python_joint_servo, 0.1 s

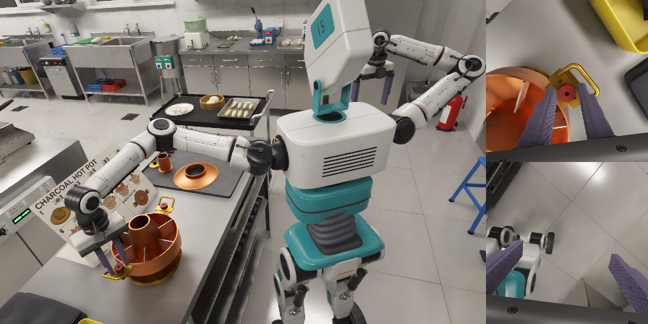R joints -16 115 54 118 -50 106 -131, 299 -309 329, 0 0 -100, 0 -100 0, 128. L joints 123 60 69 80 73 85 67, -59 717 155, 0 0 -100, -48 88 0, 32. Torso joints 379. Base. Camera -675 431 859, 81 -15 -57, -24 -97 -8
right.servo_j([-0.285, 2.010, 0.942, 2.059, -0.878, 1.856, -2.279])
right.gripper.move(0.128)
left.servo_j([2.140, 1.042, 1.210, 1.395, 1.271, 1.484, 1.172])
left.gripper.move(0.032)
torso.move(0.379)
base.move(0.000, 0.000, 0.000)

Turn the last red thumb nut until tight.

left.servo_j([2.097, 1.051, 1.220, 1.395, 1.300, 1.506, 1.644])
